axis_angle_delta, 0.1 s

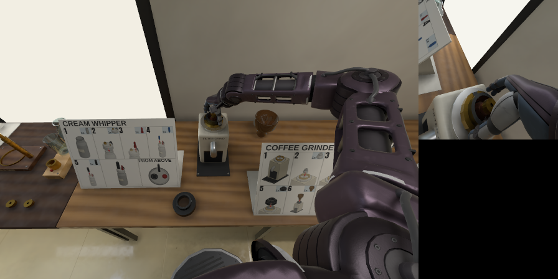R 561 -223 245, 0 1 -100, 98 19 0, 74, tips 12 -4 105, 20 82 106, 5 83 105, -8 34 55, -18 33 50. Base. Head -22 51. Camera 122 -31 702, 58 -23 -78, -37 -93 0

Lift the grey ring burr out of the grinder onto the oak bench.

position: 0.0 0.0 0.0; gripper: 6.5; thumb: 0.0 0.5 0.0; index: 0.0 -0.4 0.0; middle: 0.0 -0.5 0.0; ring: 0.0 0.0 0.0; little: 0.0 0.0 0.0
base: 0.0 0.0 0.0
